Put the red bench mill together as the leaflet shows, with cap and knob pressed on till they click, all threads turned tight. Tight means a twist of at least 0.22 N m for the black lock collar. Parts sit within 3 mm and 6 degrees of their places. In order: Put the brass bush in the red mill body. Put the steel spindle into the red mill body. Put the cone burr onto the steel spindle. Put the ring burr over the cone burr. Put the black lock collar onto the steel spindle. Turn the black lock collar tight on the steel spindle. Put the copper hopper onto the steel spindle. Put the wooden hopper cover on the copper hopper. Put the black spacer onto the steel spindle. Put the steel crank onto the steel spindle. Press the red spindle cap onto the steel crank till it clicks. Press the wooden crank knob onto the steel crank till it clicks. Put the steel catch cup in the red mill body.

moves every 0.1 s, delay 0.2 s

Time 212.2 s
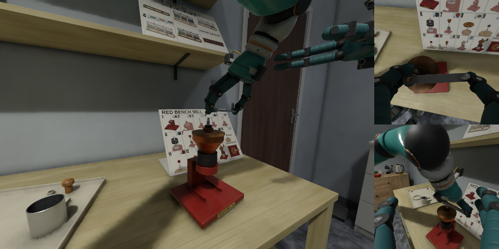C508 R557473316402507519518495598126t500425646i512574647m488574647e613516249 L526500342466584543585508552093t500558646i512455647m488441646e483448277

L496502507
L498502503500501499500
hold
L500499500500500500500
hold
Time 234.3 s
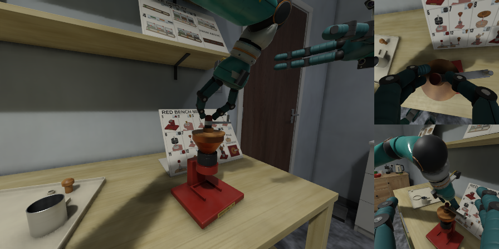C508 R557473316402507519518494598126t500425646i512574647m488574647e613516249 L516504339461584537588522543027t500523645i512480646m488477647e474449282

L502489495i500499500
L503483491
L504481489
L504485488
L503492491
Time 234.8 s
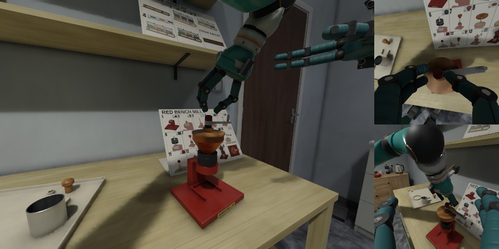C508 R557473316402507519518494598126t500425646i512574647m488574647e613516249 L518496336461584537588522543027t500523645i512479646m488478647e474445281

hold
L500500499
hold
L500500500
L496499501500499500500t500507500i500492500m500493500
L486498503501496501500
L473502506501492501500
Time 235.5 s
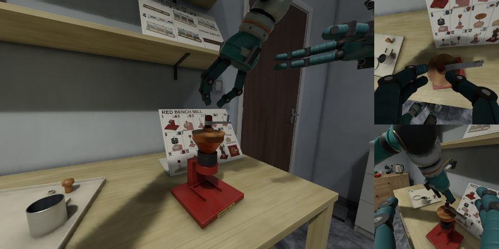C508 R557473316402507519518495598126t500425646i512574647m488574647e613516249 L518494333461584537588522543027t500523645i512479646m488478647e473443280

L459510509501489501500
L450518511502486501500
L447521511502484502500
L447521509502484502500
L446521508502484502500
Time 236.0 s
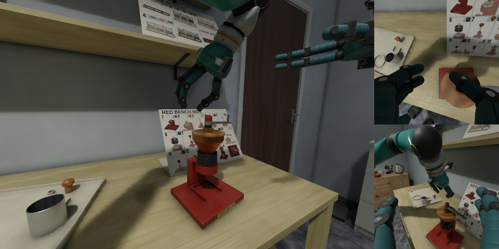C508 R557473316402507519518495598126t500425646i512574647m488574647e613516249 L498499337453582531577522560041t500530645i512471646m488471647e459444286

L445522508502484502500
L445523508502483503500
L446522507502483503500
L447522505501483503500
L445523505501482503500
